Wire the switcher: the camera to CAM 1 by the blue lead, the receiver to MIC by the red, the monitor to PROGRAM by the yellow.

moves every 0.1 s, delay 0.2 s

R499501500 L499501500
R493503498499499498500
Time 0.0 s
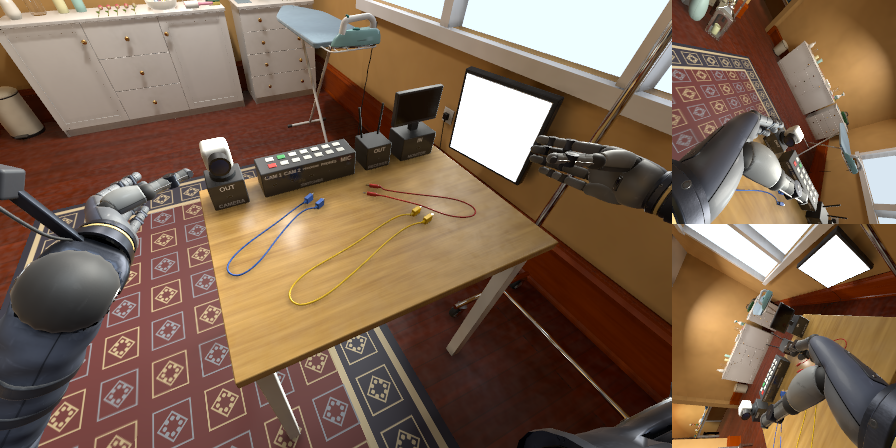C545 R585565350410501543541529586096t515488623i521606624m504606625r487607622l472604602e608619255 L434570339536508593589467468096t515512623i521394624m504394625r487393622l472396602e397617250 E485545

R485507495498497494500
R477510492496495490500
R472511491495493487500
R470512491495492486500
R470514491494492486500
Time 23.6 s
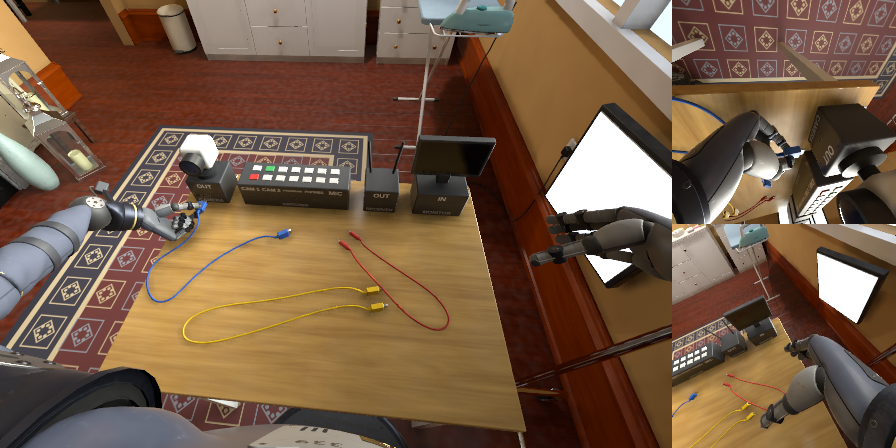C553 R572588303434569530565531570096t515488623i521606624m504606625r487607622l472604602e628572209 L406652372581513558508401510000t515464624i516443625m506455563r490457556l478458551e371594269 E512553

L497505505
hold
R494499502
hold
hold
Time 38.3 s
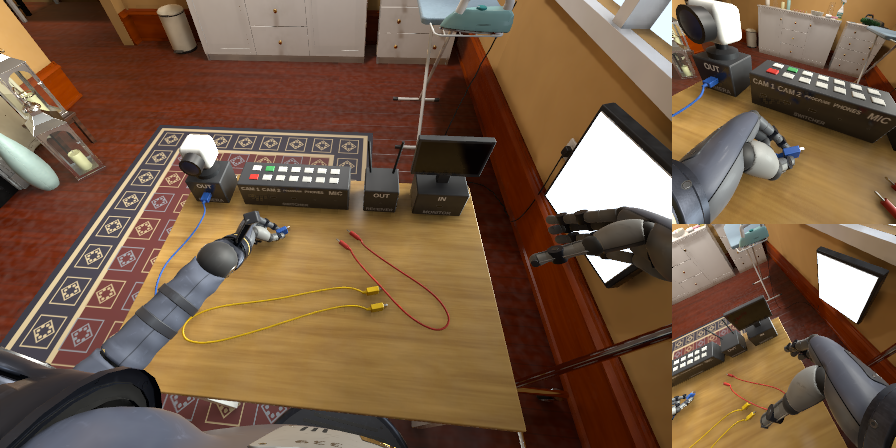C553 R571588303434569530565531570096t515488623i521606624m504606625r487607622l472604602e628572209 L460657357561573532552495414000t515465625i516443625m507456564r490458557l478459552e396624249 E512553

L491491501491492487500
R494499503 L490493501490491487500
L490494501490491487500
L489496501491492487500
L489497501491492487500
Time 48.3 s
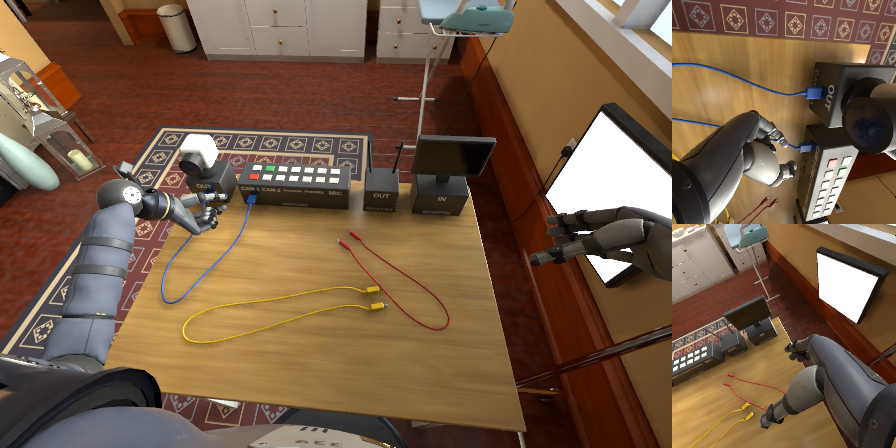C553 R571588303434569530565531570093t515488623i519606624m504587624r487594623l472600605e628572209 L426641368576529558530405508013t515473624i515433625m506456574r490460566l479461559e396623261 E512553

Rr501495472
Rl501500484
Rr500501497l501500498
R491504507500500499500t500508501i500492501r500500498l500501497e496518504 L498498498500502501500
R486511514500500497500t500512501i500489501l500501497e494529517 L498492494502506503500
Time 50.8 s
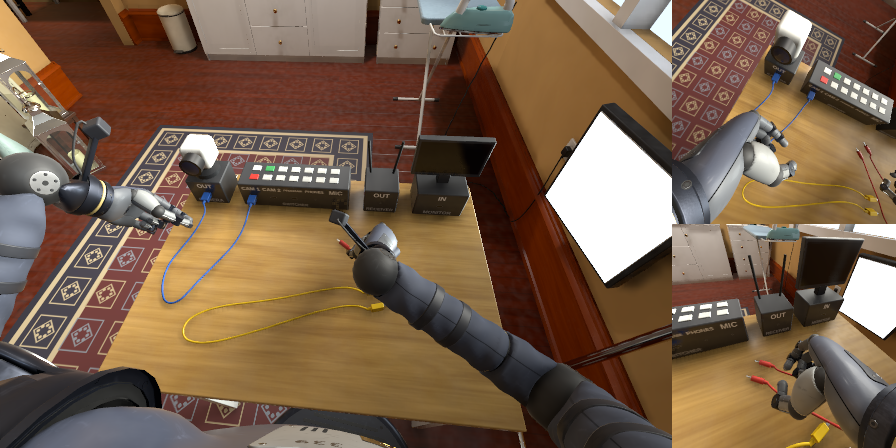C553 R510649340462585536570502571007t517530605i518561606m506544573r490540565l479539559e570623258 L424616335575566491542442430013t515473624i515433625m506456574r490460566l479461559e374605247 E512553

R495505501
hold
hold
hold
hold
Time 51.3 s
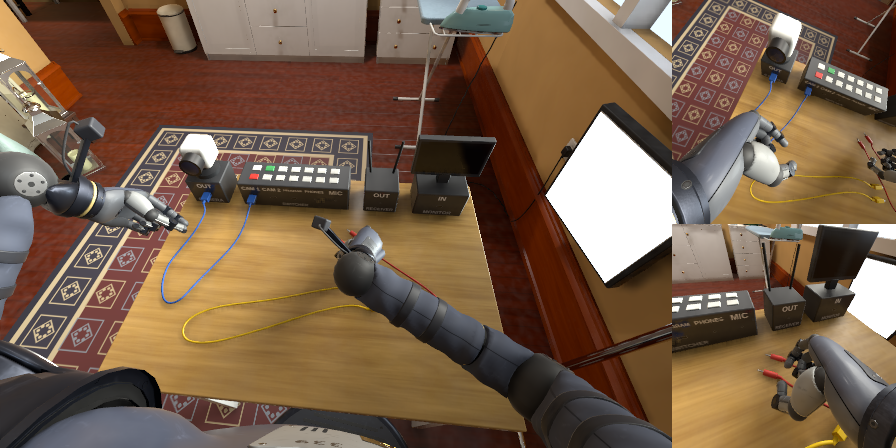C553 R505653342464586536570500571011t517529606i518566607m506544574r490540566l478539560e566623261 L424614331572568488539444427013t515473624i515433625m506456574r490460566l479461559e373604245 E512553

hold
R498502499 L499501499
L499500499
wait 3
R497506506
R495511513
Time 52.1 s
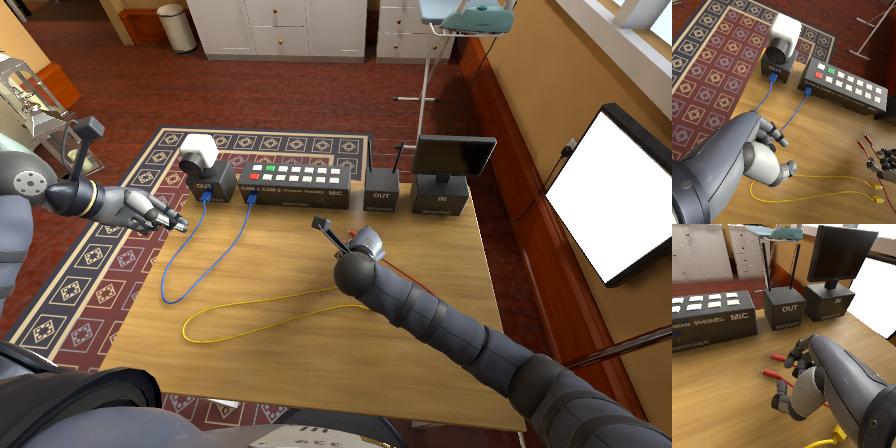C553 R505653342464586536570500571011t517529606i518566607m506544574r490540566l478539560e566623261 L424614331572568488539444427013t515473624i515433625m506456574r490460566l479461559e373604245 E512553

R495518515
R496523512500499500500
R497522506
R499518501
R499512499
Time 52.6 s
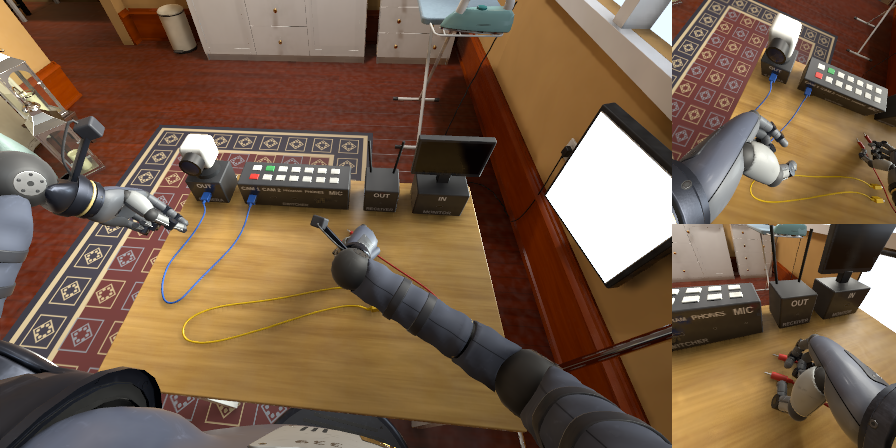C553 R503660348463586536570500571011t517529606i518566607m506544574r490540566l478539560e562623262 L424614331572568488539444427013t515473624i515433625m506456574r490460566l479461559e373604245 E512553

R499506499
R498503500
hold
R499502499
Rt500504500i500497500
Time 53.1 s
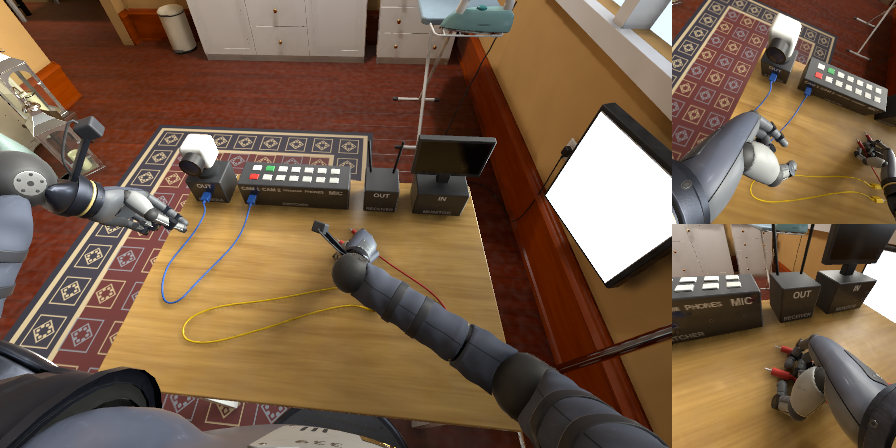C553 R503665349463586536570500572011t517529606i518566607m506544574r490540566l478539560e561624261 L424614331572568488539444427013t515473624i515433625m506456574r490460566l479461559e373604245 E512553

Rt500505500i500496501
Ri500496501
Ri500495500
Ri501495500
Rt500501500i501495500
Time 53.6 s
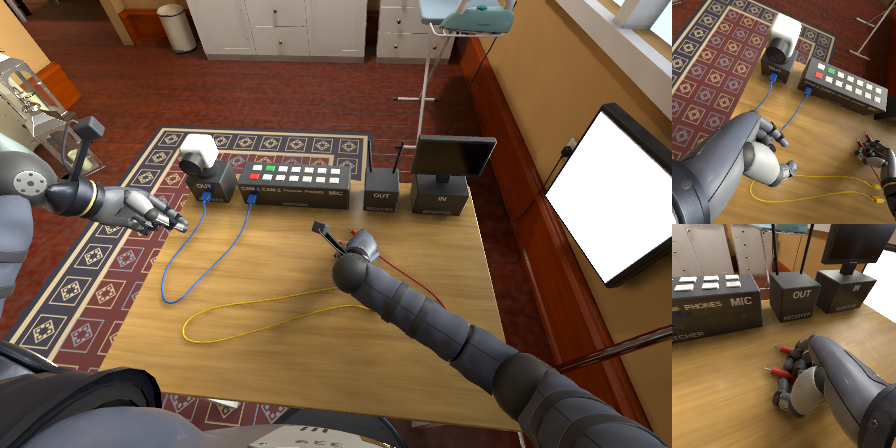C553 R503665349463586536570500572005t517533606i518562608m506544574r490540566l478539560e561624261 L424614331572568488539444427013t515473624i515433625m506456574r490460566l479461559e373604245 E512553

Rt500502500i500495500
Rt500499500i500499499
Rt500501499i500497498m500500499r500500499l501500499
Rt501504498i501496497m500500497r500500497l501500497
Rt501506497i501495497
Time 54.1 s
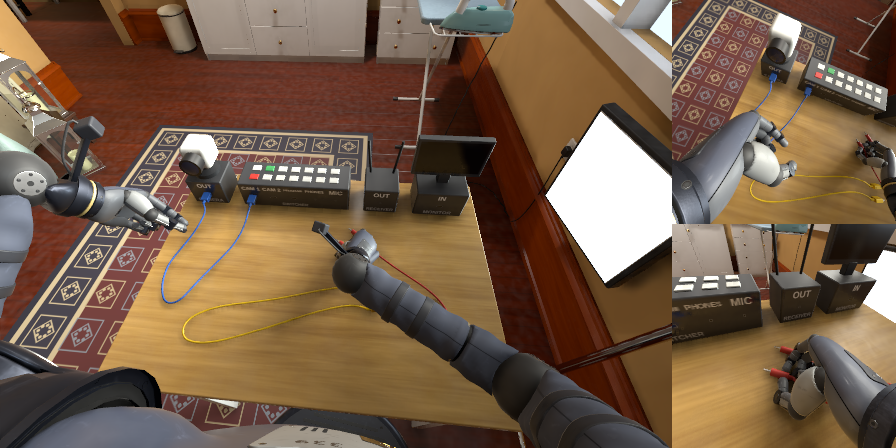C553 R503665349463586536570500572002t517533607i518558608m506544574r490540566l478539560e561624261 L424614331572568488539444427013t515473624i515433625m506456574r490460566l479461559e373604246 E512553

Rt501505497m500500497r500500497
Rt501506498i501494498m500500497r500500497l501500497
Rm500500497
Rm500500497r500500497
R498500500t501508496i502492496m500500497r500500497l500500498
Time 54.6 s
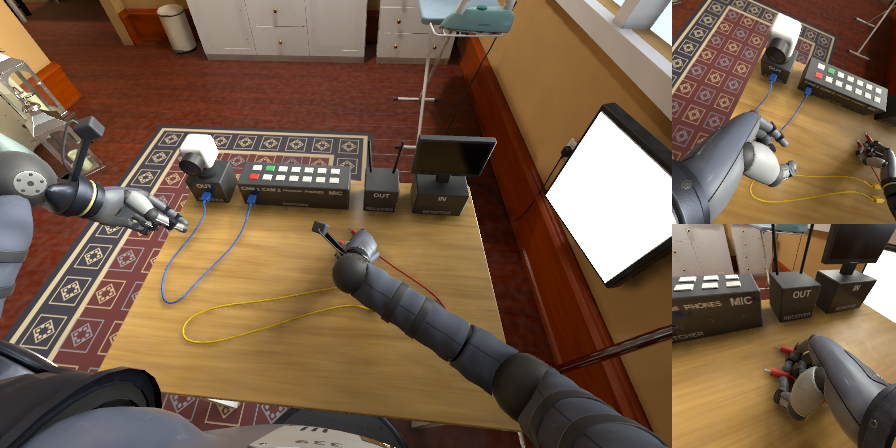C553 R503665349463586536570500572000t518535606i519556607m506544570r490540562l479539557e561624261 L424614331572568488539444427013t515473624i515433625m506456574r490460566l479461559e373604245 E512553

R498493500499502502500t501512494i502489493m500500497l500500498e514495503
R498485500497505506500t501513493i502488492m500500497r500501498
R498483500496507509500t502514493i501487492m500500497l500501498
R497484501496509512500t502512493i499489493m500501498r500501498
R496487501495511513500t502508496i500492496m500501498r499501498
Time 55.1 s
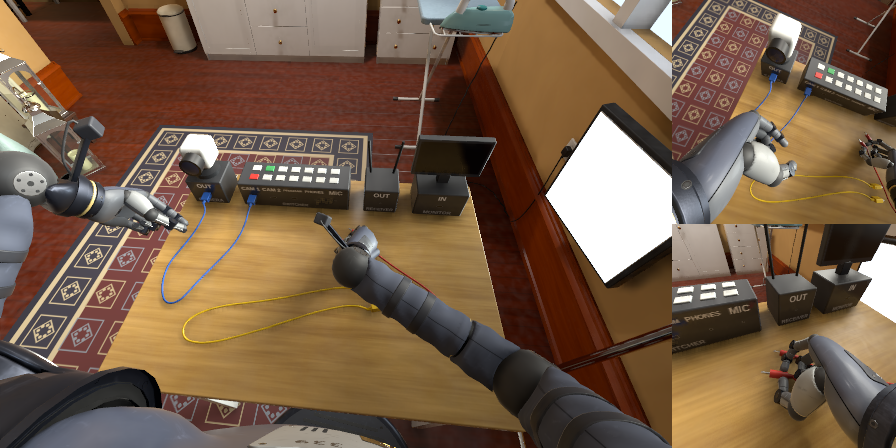C553 R503660349459584536573506568000t517535606i522556608m507544565r491540558l479539553e562623262 L424614331572568488539444427013t515473624i515433625m506456574r490460566l479461559e373604245 E512553

R496489502495511513500t501506497i501493496l500501499
R495492502495510513500r499501499
R494494503495510513500r500502499l500501499
R494496503495511512500e503499500
R494497504495511512500
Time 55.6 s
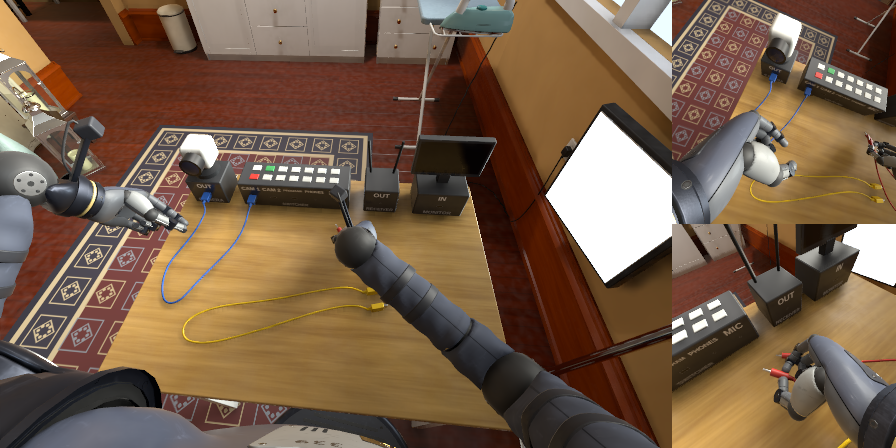C553 R501653350446576538580531551000t517535606i519556608m507545563r490541556l478541551e558624262 L424614331572568488539444427013t515473624i515433625m506456574r490460566l479461559e373604245 E512553

R494498505495510513500t501507497
R494501505495510513500
R493502505495510513500i502492496
R493503506495511513500t501508496
R493504507495511513500e506498504
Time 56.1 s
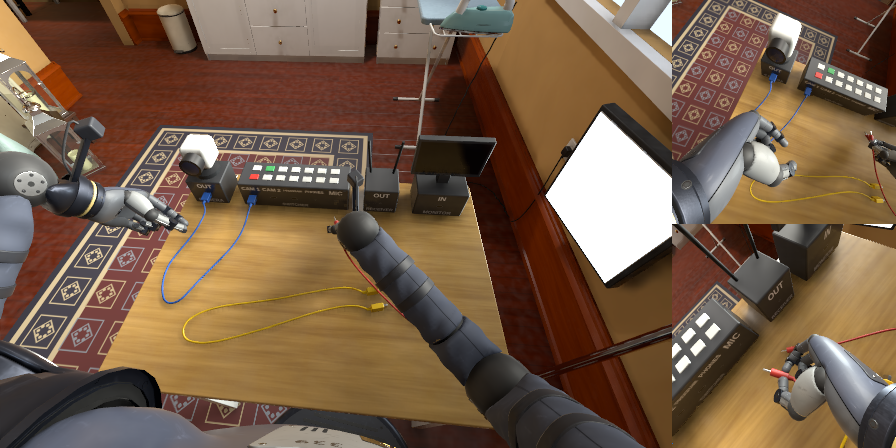C553 R498651353437565543578555531000t517535606i519556608m507545563r490543556l478542551e552625262 L424614331572568488539444427013t515473624i515433625m506456574r490460566l479461559e373604245 E512553

R494505507495510513500i501491495e513495508
R495505508495510513500t501509496e514494508
R496506508495511513500e513494508
R496506509495510513500e513494508
R496506510495510512500t502510495i502490494e513494508
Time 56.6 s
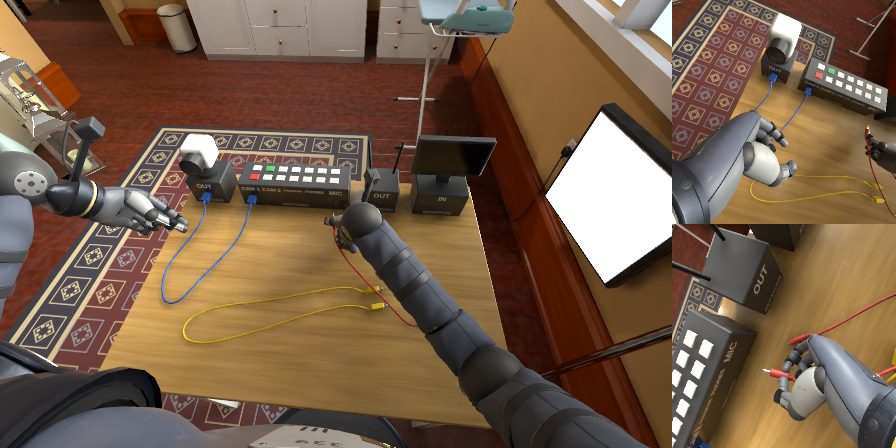C553 R495653358431552551565576510000t517535606i519556608m507545563r490543556l478542551e550623264 L424614331572568488539444427013t515473624i515433625m506456574r490460566l479461559e373604245 E512553

R496505510496508510500e512494509
R497505510497505507500e511494508
R498505510499503503500t501510495e511493509
R499503509500501501500e512492509
hold
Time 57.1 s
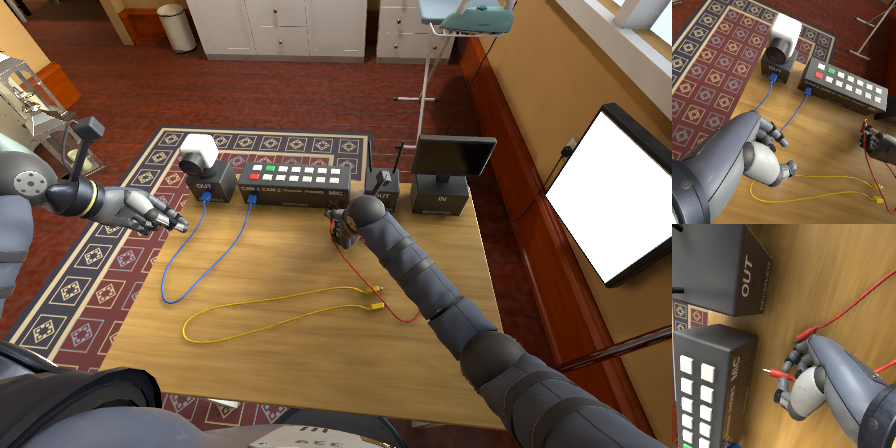C553 R494655365431543558550587495000t517535606i519556608m507545563r490543556l478542551e550620268 L424614331572568488539444427013t515473624i515433625m506456574r490460566l479461559e373604245 E512553

R499501501
hold
R499501499
hold
R500503501499501500500
R501504504498501500500e512493508
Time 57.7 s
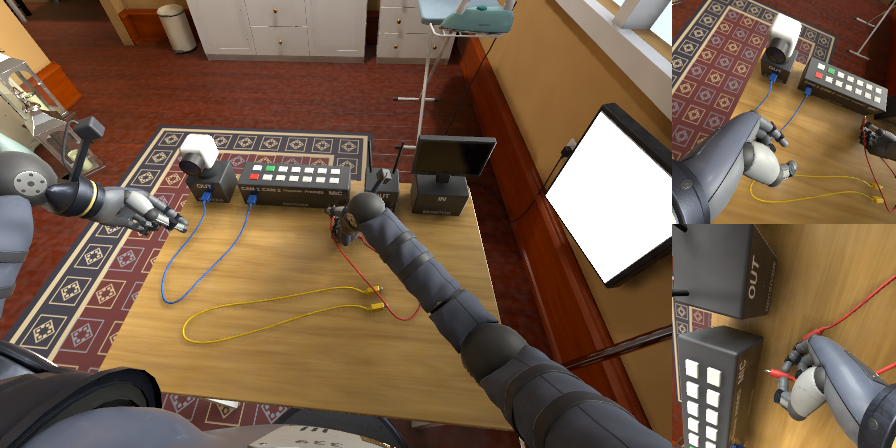C553 R494655367431543558549587495000t517535606i519556608m507545563r490543556l478542551e551618271 L424614331572568488539444427013t515473624i515433625m506456574r490460566l479461559e373604245 E512553

R501503507498501500500e513490511
R501503508e512490511
R499502507499501500500e511491509
R500501506e512492508
R499501504e512492507
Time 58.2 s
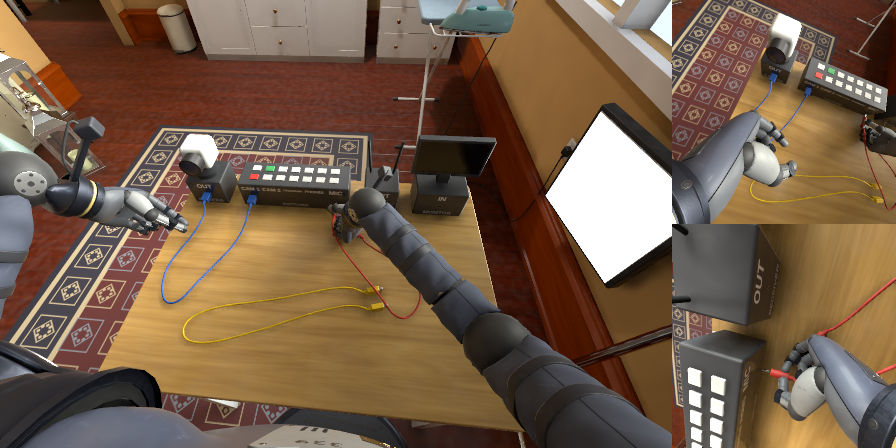C553 R495656370431544558549587493000t517535606i519556608m507545563r490543556l478542551e551615274 L424614331572568488539444427013t515473624i515433625m506456574r490460566l479461559e373604245 E512553

R500500504e512492506
R499501503e512493506
R500501503e512494506
Rt502511495
Rt502512494i502488493
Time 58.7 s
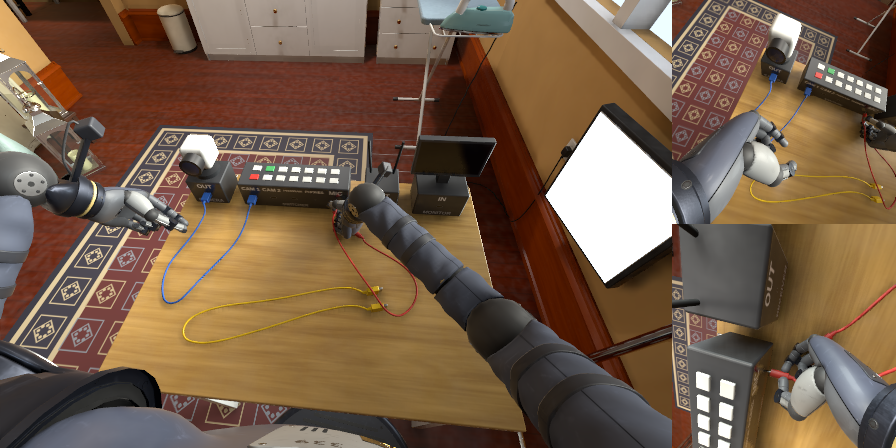C553 R495656372432544558549587492000t517535606i519556608m507545563r490543556l478542551e553612278 L424614331572568488539444427013t515473624i515433625m506456574r490460566l479461559e373604245 E512553

Rt502513493i502487492
Rt502514493
hold
hold
hold
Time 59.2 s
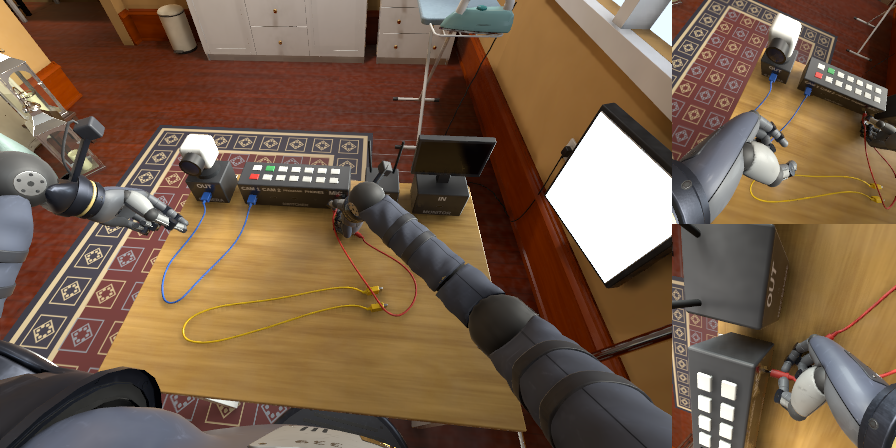C553 R495656373432544558549587492000t517535606i520556608m507545563r490543556l478542551e553611279 L424614331572568488539444427013t515473624i515433625m506456574r490460566l479461559e373604246 E512553

hold
hold
R499500501
R499500503t503517490i502483489
R499499505t503518489i502482488e510492506
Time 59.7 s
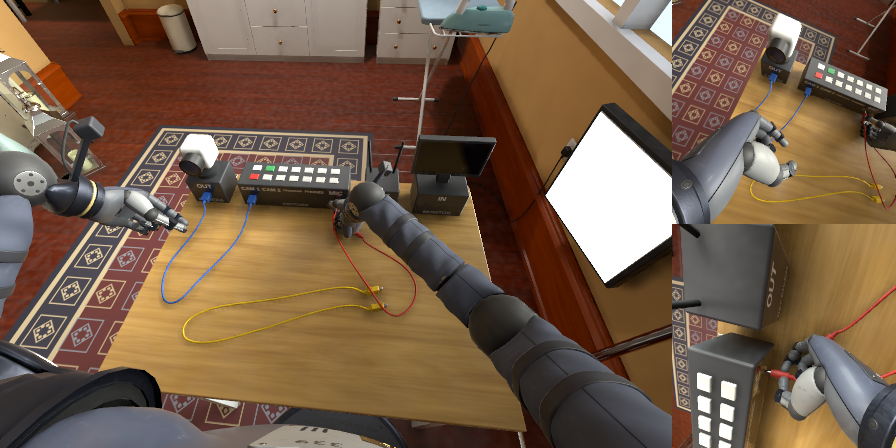C553 R495656373432544558549587492000t517536606i520556609m507545563r490543556l478542551e553611279 L424614331572568488539444427013t515473624i515433625m506456574r490460566l479461559e373604246 E512553

R499499507i503482488e511490508
R499500507e510490508
R500499508e510491507
R500499509e508490508
R500500510e508490508
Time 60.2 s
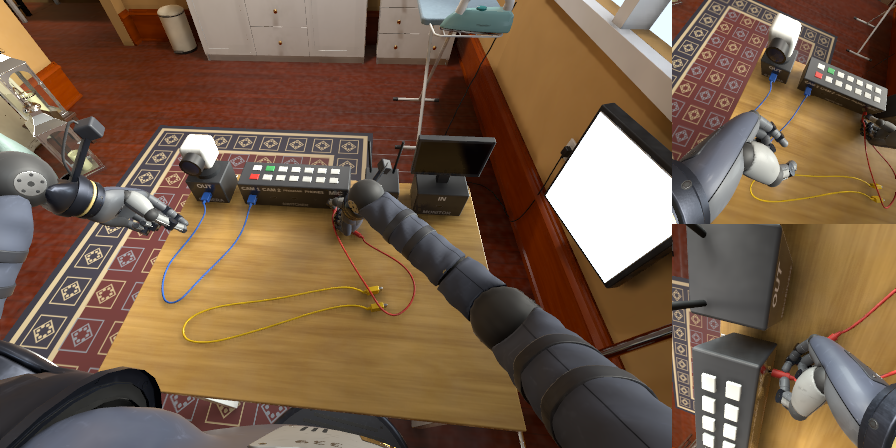C553 R495656375432544558549587491000t515536606i518556609m507545563r490543556l478542551e554608281 L424614332572568488539445427013t515473624i515433625m506456574r490460566l479461559e373604246 E512553

R500500511e507490508
R501499510
hold
hold
hold
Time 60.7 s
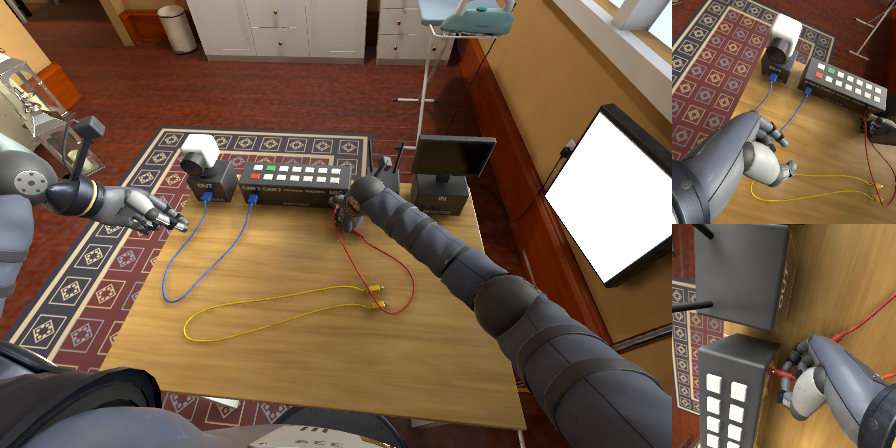C553 R496656378432544559549587491000t514536605i518556609m507545563r490543556l478542551e555605285 L425614332573568488539445427013t515473624i515433625m506456574r490460566l479461559e374604247 E512553

hold
R499501502
R499502498
R499502496
R499502496
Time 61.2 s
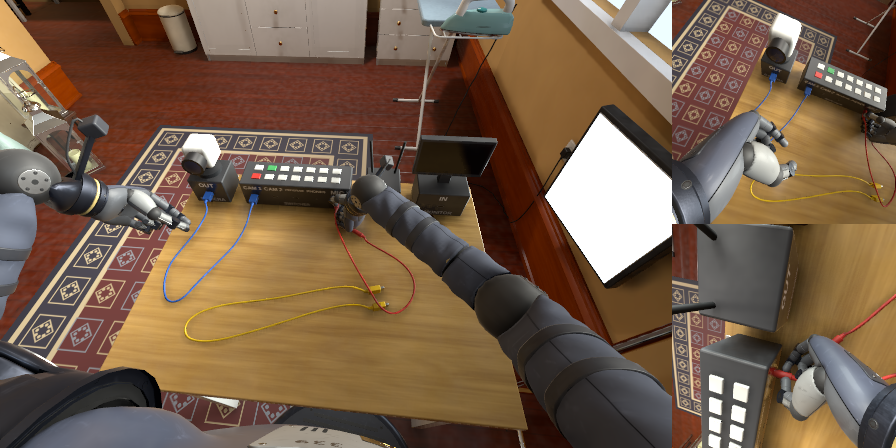C553 R497656378432544558549587491000t514536605i518556609m507545563r490543556l478542551e557605285 L426614332573568488539444427013t515473624i515433625m506456574r490460566l479461559e375604248 E512553

R498502496t504514492i503485490
Rt504515492
Rt504517490i503483488
Rt504519489i503482487
hold
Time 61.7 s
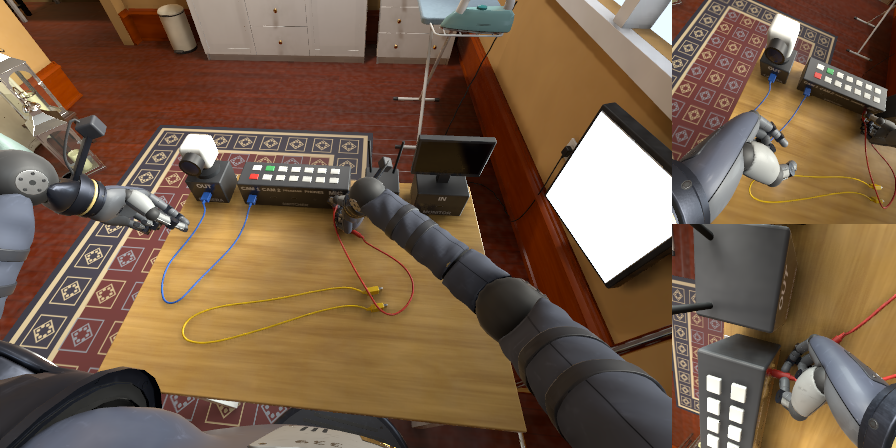C553 R495656376432544558549587492000t515535606i519556609m507545563r490543556l478542551e555606283 L424614332572568488540445427013t515473624i515433625m506456574r490460566l479461559e373604246 E512553

R499501498
Rt504518489i503482487
R499502499t503514492i502487490m500500503r500499502l500499501
Rt502505497i500497496m500499506r500498506l501499503
Rt502498500i499504499m500499510r500497507l501498507
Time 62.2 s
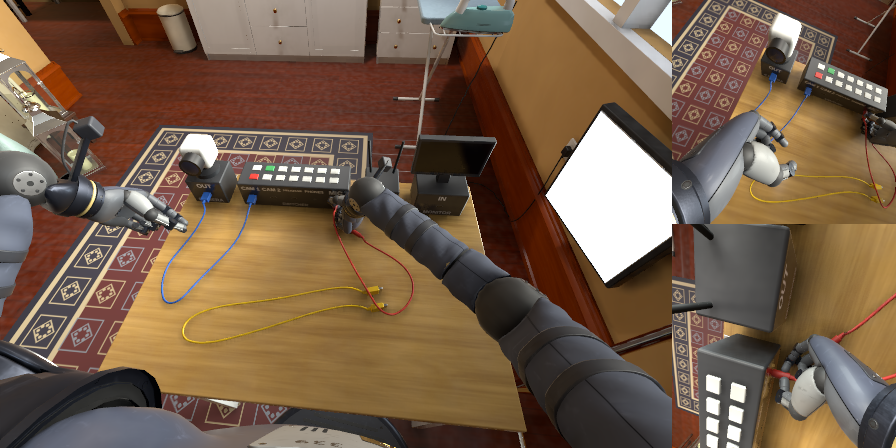C553 R495656376432544558549587492000t515536606i519556609m507545563r490543556l478542551e555606283 L424614331572568488539444427013t515473624i515433625m506456574r490460566l479461559e373604245 E512553

Rt502497500i499505499m500499508r500499507l500499505
Rt502497501i499505500m500500506l500499503
R499501498t502496501i499505500r500501503l500500502
R502498495t501493501i499505500r500500502
R506495492t501495500l500500502
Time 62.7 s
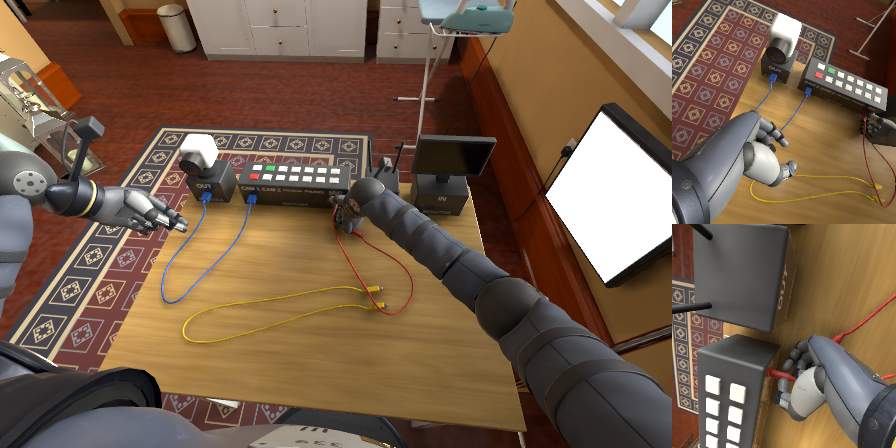C553 R495656376432544558549587492004t517533606i518561608m507543573r490540564l478540557e555606283 L424614331572568488539444427013t515473624i515433625m506456574r490460566l479461559e373604246 E512553

R513491486t500498500
R518489480
R517490480t499501500l501500501
R511492482
R505496486e524499492
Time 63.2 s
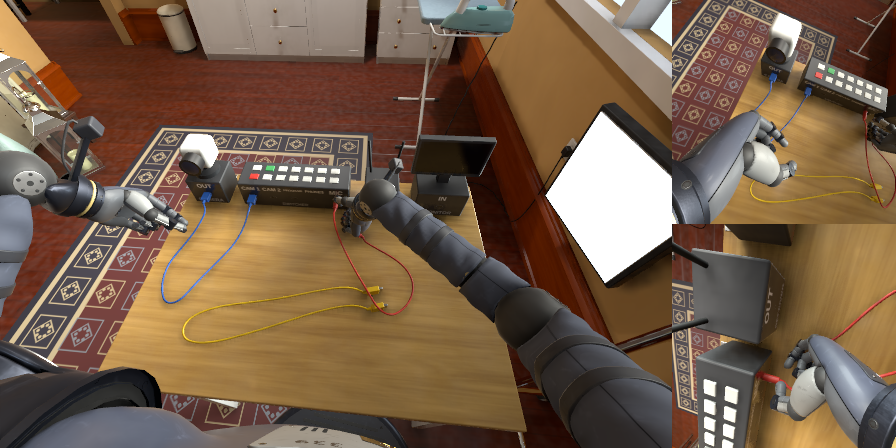C553 R501652370432544559549587492012t518527607i517565608m507544574r490540566l478539559e564608279 L424614331573568488539444427013t515473624i515433625m506456574r490460566l479461559e373604245 E512553

R501498491
R500500495
hold
hold
hold
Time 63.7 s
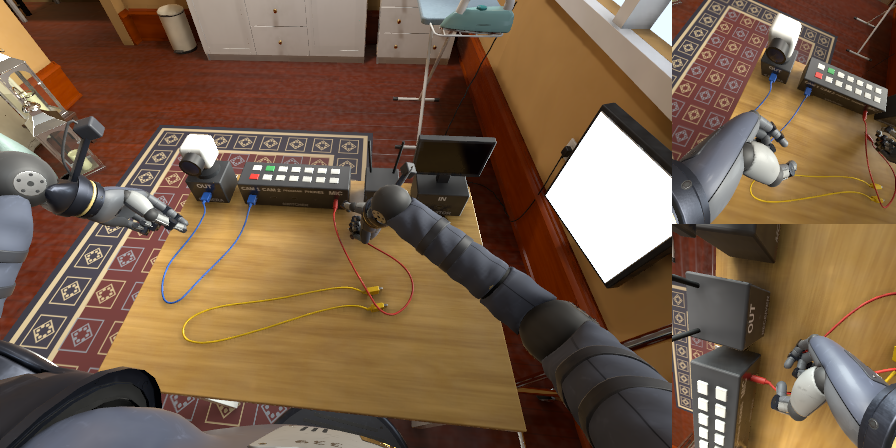C553 R505649364432544559549587492012t517528607i517566608m507544574r490540566l479539560e571609276 L424614331572568488539444427013t515473624i515433625m506456574r490460566l479461559e373604245 E512553

R499499498502496496500
R500498497503492492500
R501497497504490489500
R501497496506488488500
R501498495506487488500
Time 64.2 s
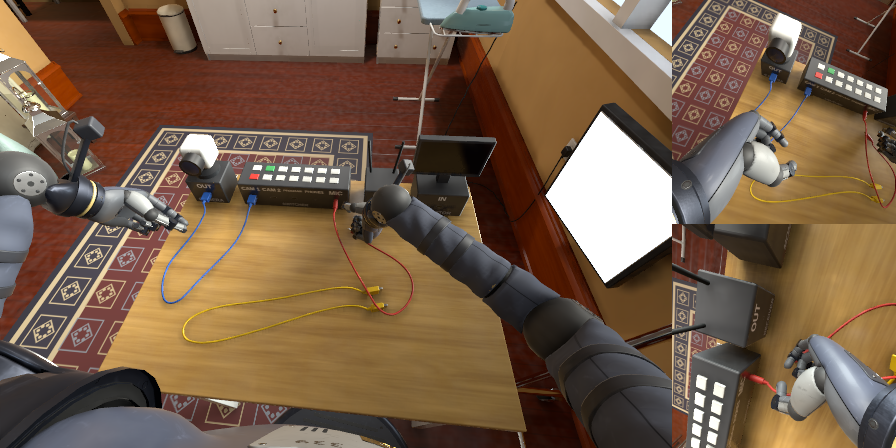C553 R506649364431547555556583499012t517528607i517566608m507544574r490540566l479539560e572608276 L424614331572568488539444427013t515473624i515433625m506456574r490460566l479461559e373604245 E512553

R501499494506487487500
R502500494506488487500
R502501494506488487500
R502501494506487487500e520490499
R502501493506487487500
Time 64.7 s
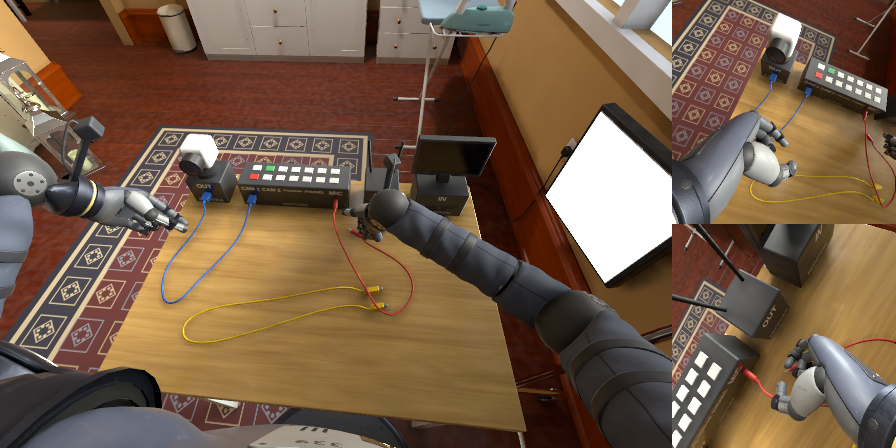C553 R508648361432558545571566523012t517528607i517566608m507544574r490540566l479539560e575605278 L424614331572568488539444427013t515473624i515433625m506456574r490460566l479461559e373604245 E512553

R503502493506488487500
R502503493506488487500
R502503493506487487500
R502503493505487487500
R501504493505487487500
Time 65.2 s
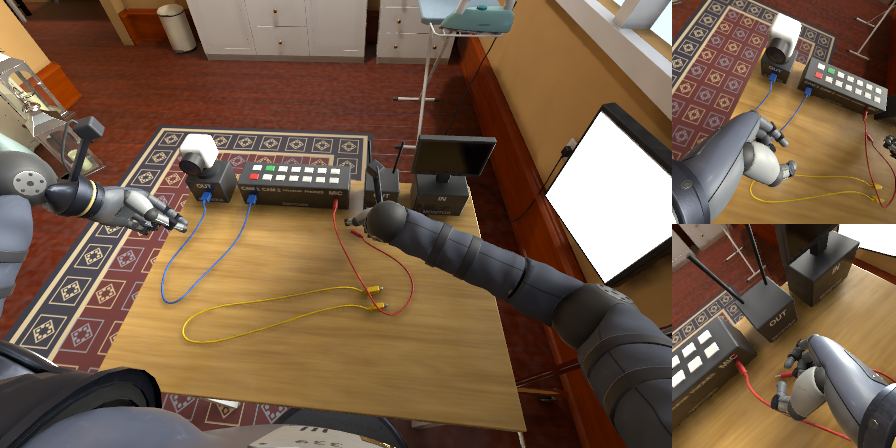C553 R510649357438569536577543548012t517528607i517566608m507544574r490540566l479539560e579602279 L424614331572568488539444427013t515473624i515433625m506456574r490460566l479461559e373604245 E512553

R501504493506487488500e519491496
R501504494506488488500e519490496
R501505495506488487500e517491496
R499505495506487487500
R499505495506488488500
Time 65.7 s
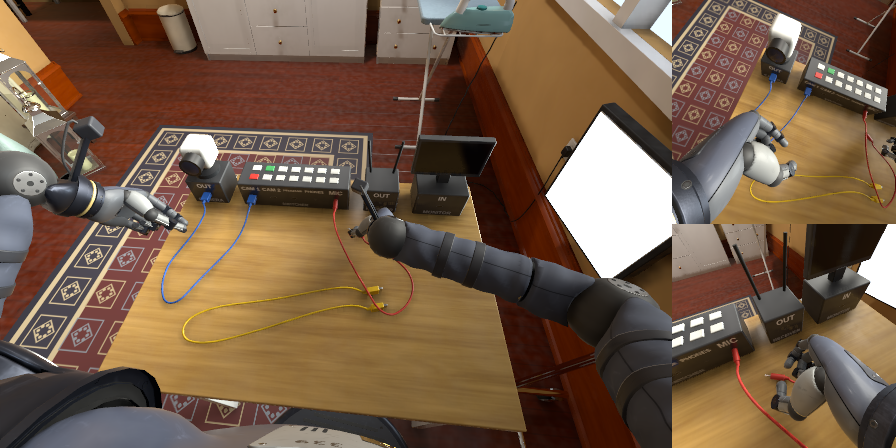C553 R512650354447579531571521567012t517528607i517566608m507544574r490540566l479539560e583599279 L424614331572568488539444427013t515473624i515433625m506456574r490460566l479461559e373604245 E512553

R499505496505490490500
R499505497503493493500
R499504498502496496500
R499505498
hold
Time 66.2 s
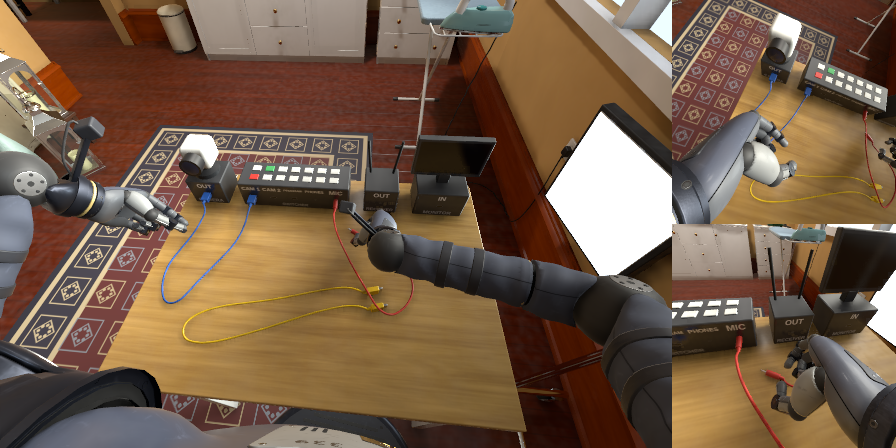C553 R513653352458586529557500582012t517528607i517566608m507544574r490540566l479539560e584597280 L424614331572568488539444427013t515473624i515433625m506456574r490460566l479461559e373604245 E512553

hold
hold
R496506506499502500500
R495511512499505500500
R494518512500505500500e496503500
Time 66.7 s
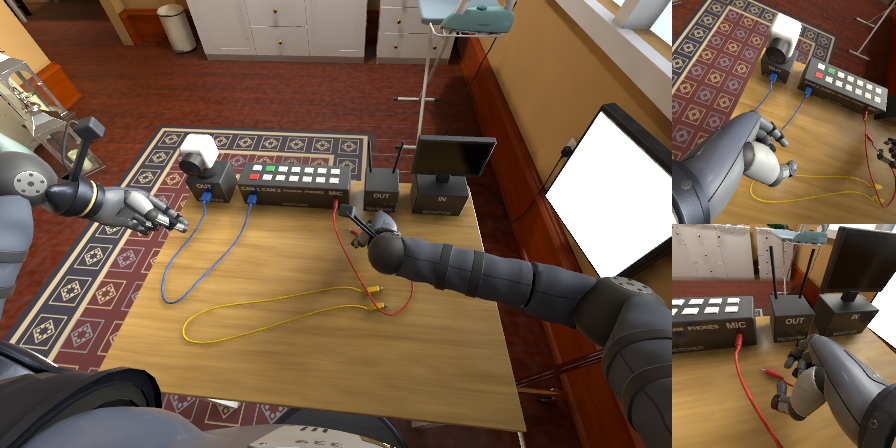C553 R513654352458586530557500582012t517528607i517566608m507544574r490540566l479539560e584598279 L424614331572568488539444427013t515473624i515433625m506456574r490460566l479461559e373604245 E512553

R495523509500504500500
R497522505
R499516502
R499511500
R498506499
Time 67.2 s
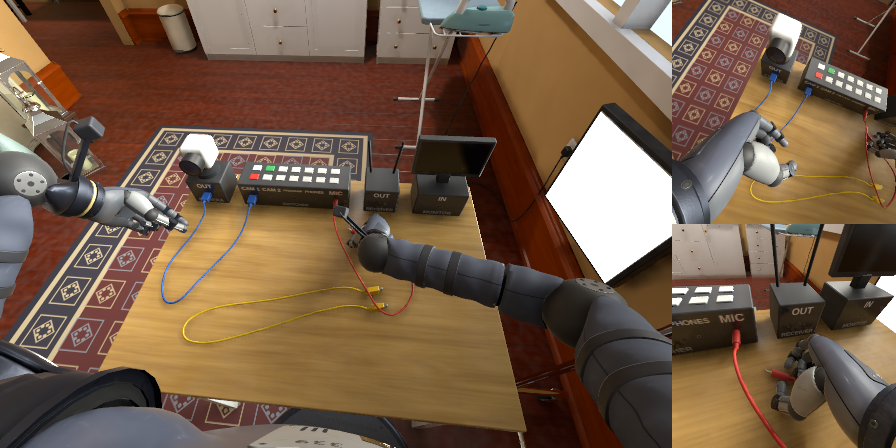C553 R511664358460586532562501578012t517528607i517566608m507544574r490540566l479539560e576602280 L424614331572568488539444427013t515473624i515433625m506456574r490460566l479461559e373604245 E512553

hold
R499503499t500504500i500496500
Rt500505500i501495500
hold
Ri501495500
Ri500495500
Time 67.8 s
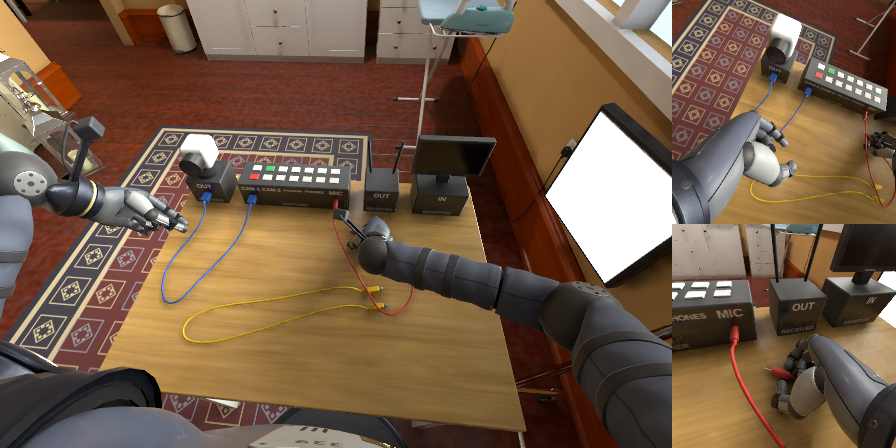C553 R511665358459586532562500578008t518531607i518563608m507544574r490540566l479539560e576603280 L424614332572568488539445427013t515473624i515433625m506456574r490460566l479461559e373604246 E512553

Rt499502500i500495500
Rt499503500i500495500
Rt500500499i500499500
Rt500502498i501498498m500500498r500500499l500500499
Rt500504497i501496497m500500497r500500497l500500497
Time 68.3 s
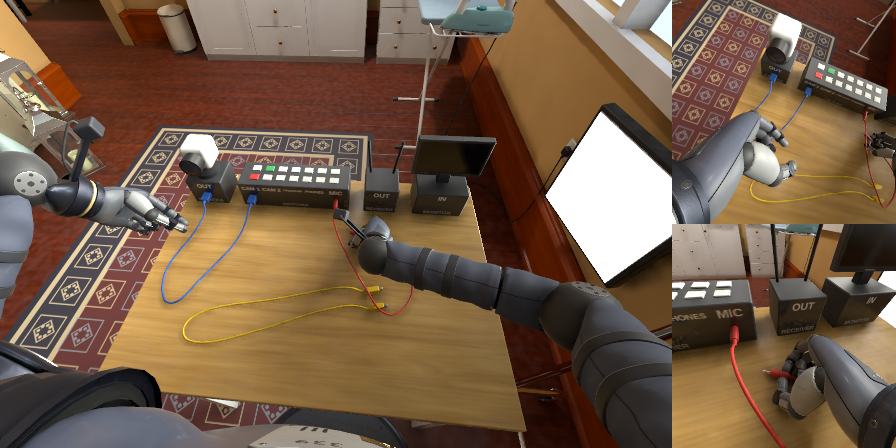C553 R511665358459586532562500578002t518533607i518557608m507544574r490540566l479539560e576603280 L424614332572568488539444427013t515473624i515433625m506456574r490460566l479461559e373604246 E512553

Rt500505497m500500497
Rt500505498i501494498m500500497r500500497
Rm500500497r500500497l501501498
Rm500500497l501501498
Rt500505498m500500497r500500497l501501498
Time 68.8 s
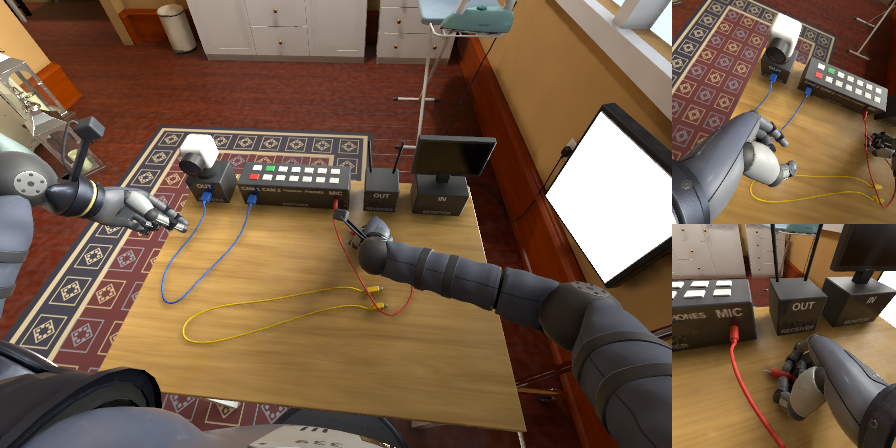C553 R511666358460586532562500578001t518535605i519556607m507544571r490540563l479539557e576603280 L424614331572568488539444427013t515473624i515433625m506456574r490460566l479461559e373604245 E512553

R498500499t500507497i500493497m500500497r500500497l500500498
R499492499499503501500t501511495i502489494m500500497l500500498
R500484499499507503500t501510495i502490495m500500497r500501497l500500498e515492499
R501480498498511505500t501507497i501494497m500500497l500500498e515492499
R503481497496514507500t500505497i500495497m500501498l500501498e514495497
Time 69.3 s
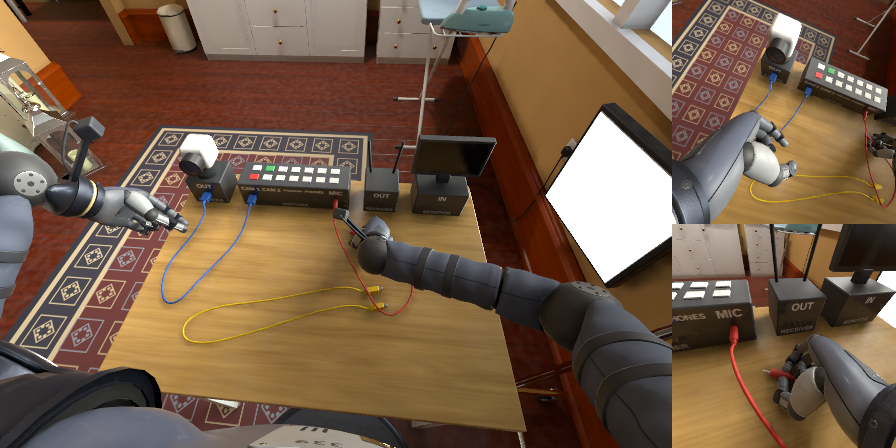C553 R511664357460586532564501577000t518534606i519556607m507544566r491540559l479540554e576603280 L424614331572568488539444427013t515473624i515433625m506456574r490460566l479461559e373604245 E512553

R504485497496515508500t500506497i500495497m500501498r499501499e513498495
R505489497497516508500t500505497l500501499e512500494
R506492496496516508500r499501499e512501494
R506494497496516508500r500502499e512501493
R507497498497516508500e511502493
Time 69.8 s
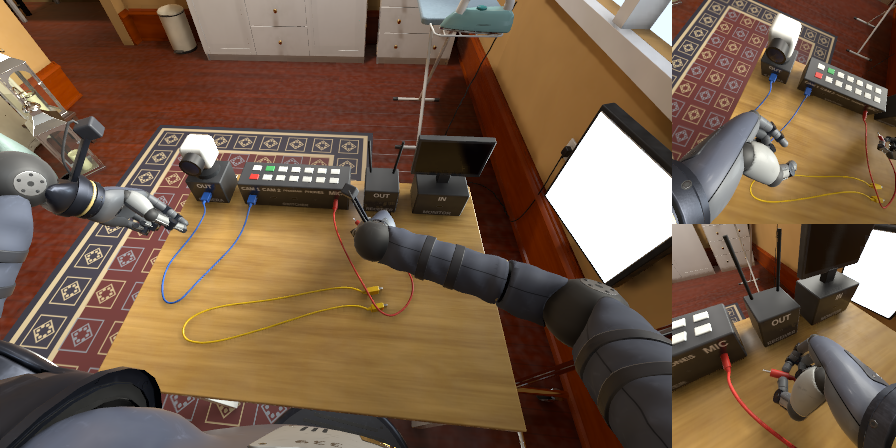C553 R514654357457582538580515557001t518534606i519556608m507545563r490542557l478541551e576602280 L424614331572568488539444427013t515473624i515433625m506456574r490460566l479461559e373604245 E512553

R508499498497515508500
R508502499496515507500
R508503500496516507500
R507505501496516508500
R506506503496516508500
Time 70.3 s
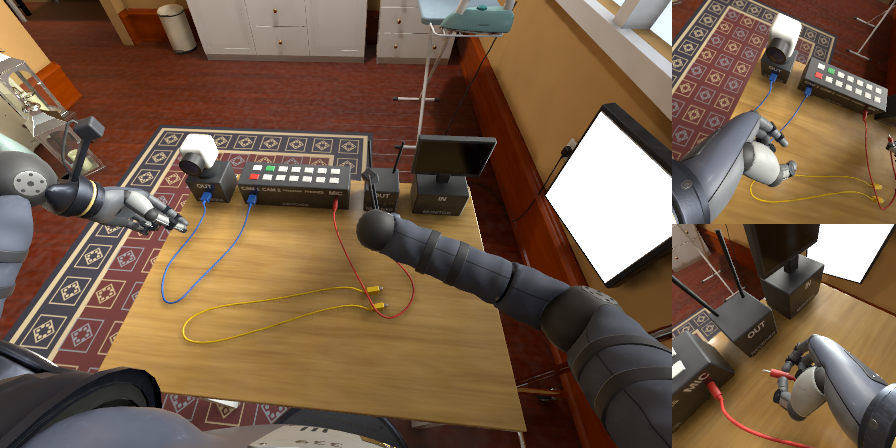C553 R519652356458578546590531530001t518534606i519556608m507545562r490543556l478542551e576604279 L424614331572568488539444427013t515473624i515433625m506456574r490460566l479461559e373604245 E512553

R506506505497516508500
R505506506497515507500e505500498
R504506508497512506500
R503504510498509505500
R502504509499505502500
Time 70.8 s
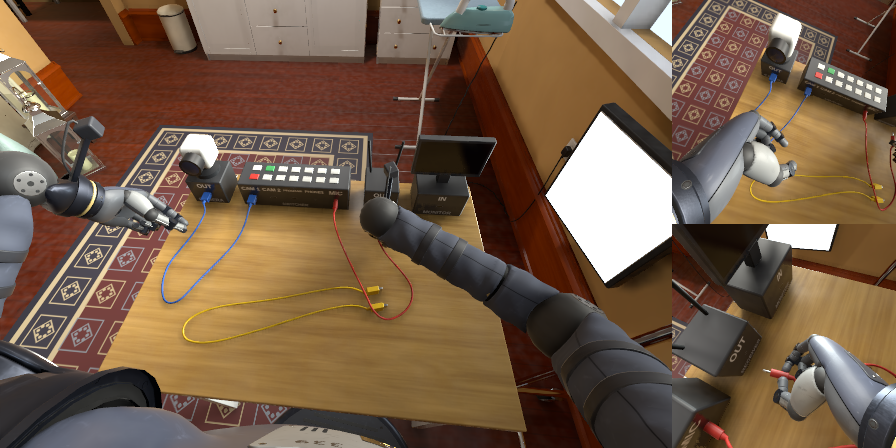C553 R523655359461575553589546500001t518534606i519556608m507545562r490543556l478542551e572607278 L424614331572568488539444427013t515473624i515433625m506456574r490460566l479461559e373604245 E512553

R501504508
R499502505
hold
R499501499500500500500
hold
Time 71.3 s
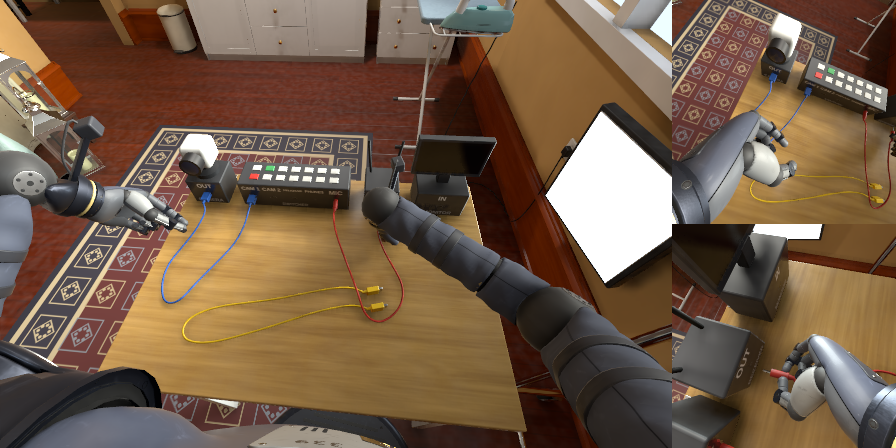C553 R525656364462574555586550492001t518534606i519556608m507545562r490543556l478542551e569606279 L424614331572568488539444427013t515473624i515433625m506456574r490460566l479461559e373604245 E512553

hold
R499502502499502500500
R500503505499503500500
R500502507499503500500
R500502508499503500500
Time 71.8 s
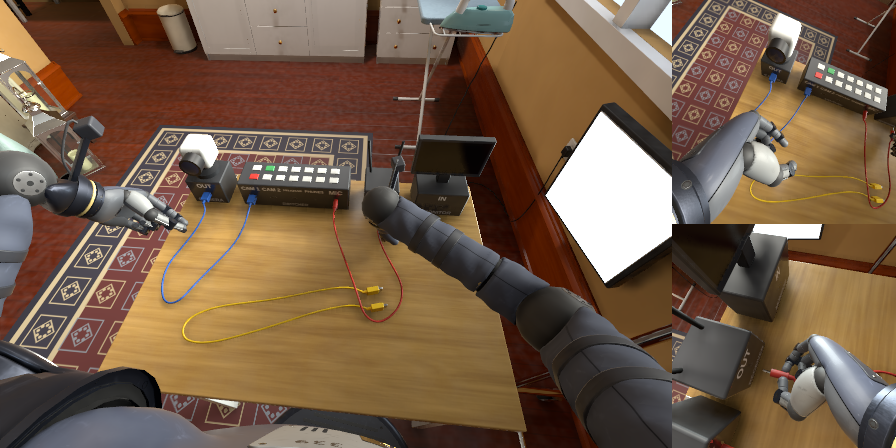C553 R525656364462574555586550491001t518534606i519556608m507545562r490543556l478542551e568606280 L424614331572568488539444427013t515473624i515433625m506456574r490460566l479461559e373604246 E512553

R499501507
R499501505
R499501505
R499501504
R499501503
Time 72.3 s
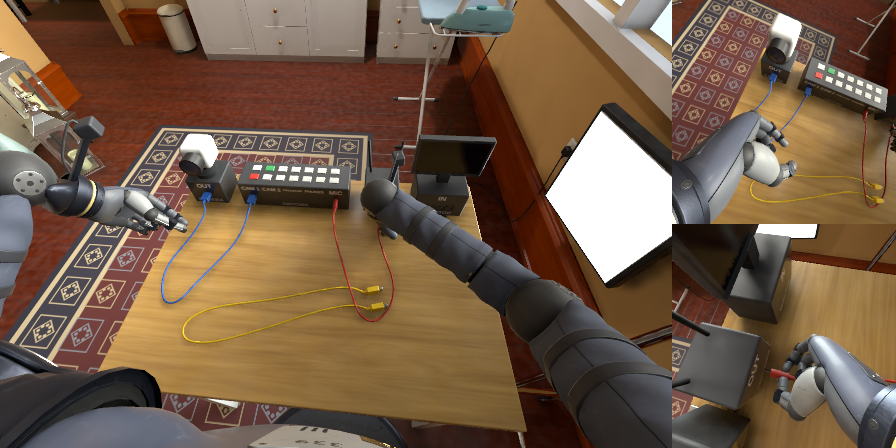C553 R526657368465575556585550486001t518534606i519556608m507545562r490543556l478542551e565605282 L424614331572568488539444427013t515473624i515433625m506456574r490460566l479461559e373604245 E512553

R499500503
Rt501505498
Rt501506498i501494497
Rt502507497i502492496
Rt502509496i502491495
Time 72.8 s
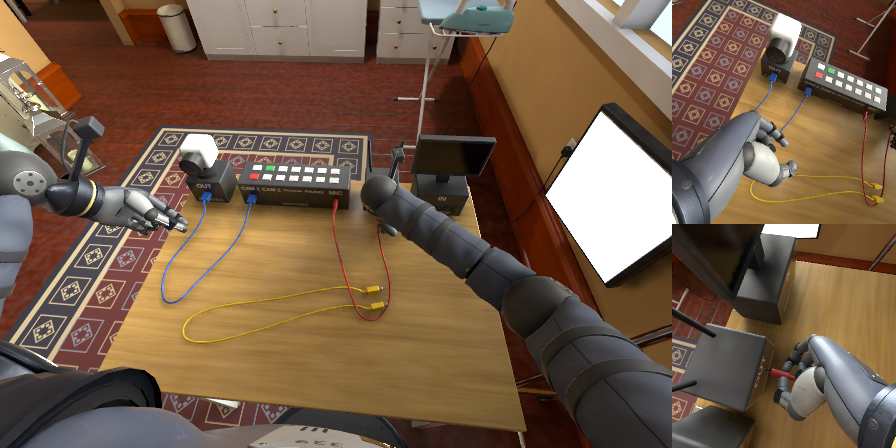C553 R526657370465575556585550487001t518535606i519556607m507545562r490543556l478542551e564604283 L424614332572568488539445427013t515473624i515433625m506456574r490460566l479461559e373604246 E512553

R499501501t502512494i502488493
R499501503t502516491i502485490
R499500506i502484489
R499499507t503517491i502483489
R499499507
